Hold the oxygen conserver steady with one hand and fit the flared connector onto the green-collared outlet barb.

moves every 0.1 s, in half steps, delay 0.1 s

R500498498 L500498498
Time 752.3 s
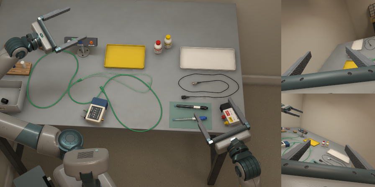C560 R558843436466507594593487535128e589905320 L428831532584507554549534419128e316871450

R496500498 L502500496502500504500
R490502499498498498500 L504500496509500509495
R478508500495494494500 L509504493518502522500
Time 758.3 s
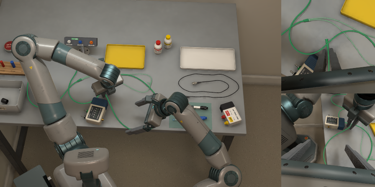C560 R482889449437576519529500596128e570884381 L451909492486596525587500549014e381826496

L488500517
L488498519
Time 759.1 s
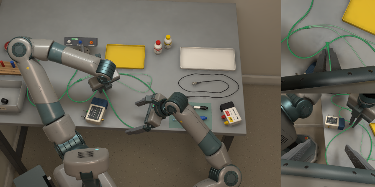C560 R482889449437576519529500596128e570884381 L447910498486596525587500548014e375833499

hold
hold
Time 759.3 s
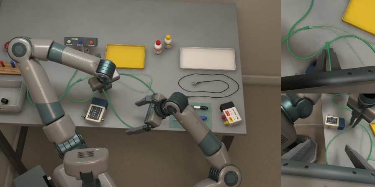C560 R482889449437576519529500596128e570884381 L447910498486596525587500548014e375833499

hold
hold
hold
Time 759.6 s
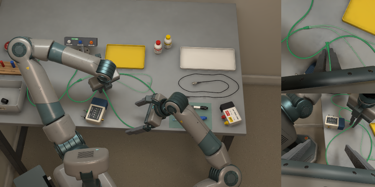C560 R482889449437576519529500596128e570884381 L447910498486596525587500548014e375833499

hold
hold
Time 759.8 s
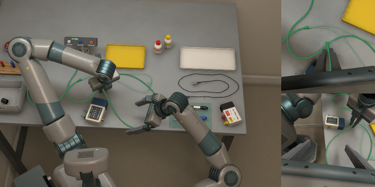C560 R482889449437576519529500596128e570884381 L447910498486596525587500548014e375833499

L500498498500500500494
hold
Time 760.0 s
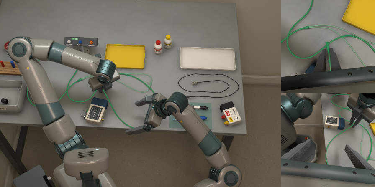C560 R482889449437576519529500596128e570884381 L447910498486596525587500548014e375833499

hold
L498498498500500500497
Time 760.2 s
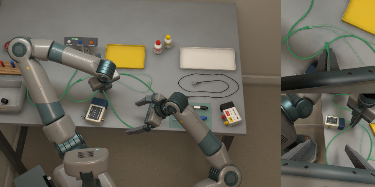C560 R482889449437576519529500596128e570884381 L448910498486596525587500548008e375833499

hold
L502496500
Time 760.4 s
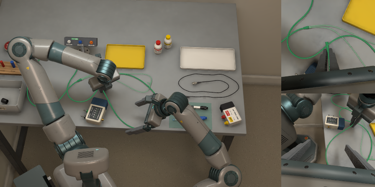C560 R482889449437576519529500596128e570884381 L447910498486596525587500548007e375833499

L506496501502502500500
L516496502502508500500
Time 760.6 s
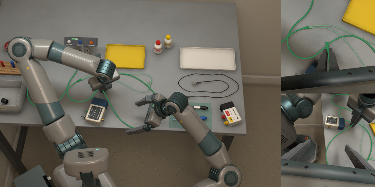C560 R482889449437576519529500596128e570884381 L447910498486596525587500548007e375833499

L525496503500514500500
L531496505500520500500
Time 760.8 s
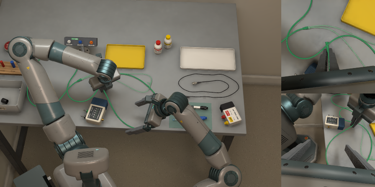C560 R482889449437576519529500596128e570884381 L449910499486596526588500547007e376832499

L531498505500522500500
L525498503500520500500
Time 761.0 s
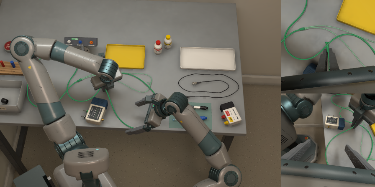C560 R482889449437576519529500596128e570884381 L451910499487596526591500542007e378831499

L518498500500514498500
L510496499500508498500
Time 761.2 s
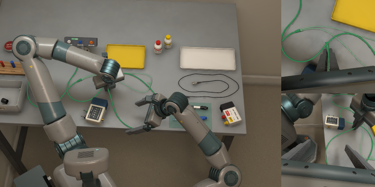C560 R482889449437576519529500596128e570884381 L454910500489596527593501536007e380831500

L504498498
hold
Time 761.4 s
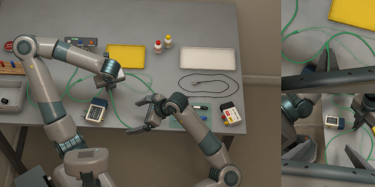C560 R482889449437576519529500596128e570884381 L455910500490596527594500533007e380831500

hold
L500496496489500495500
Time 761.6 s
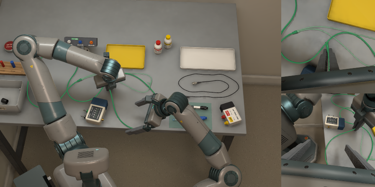C560 R482889449437576519529500596128e570884381 L455910500491596527595500533007e380831500

L502492496479500492500
L503490494466500488500
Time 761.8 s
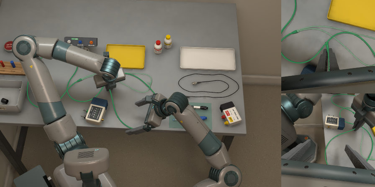C560 R482889449437576519529500596128e570884381 L455909500493597522595500533007e377835501

L505488489462500486500
L508486485460500486500
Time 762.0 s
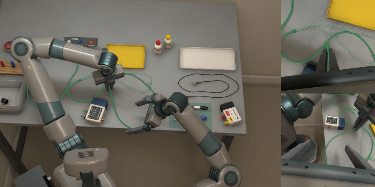C560 R482889449437576519529500596128e570884381 L456909499496599513595500533007e376837503

L510486481464500488500
L514490476477500492500
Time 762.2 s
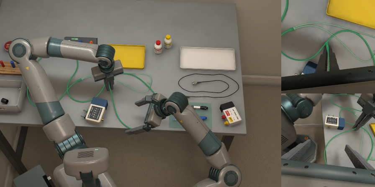C560 R482889449437576519529500596128e570884381 L457907498501600498595500533007e372846506

L515496474
L515500474510500503500
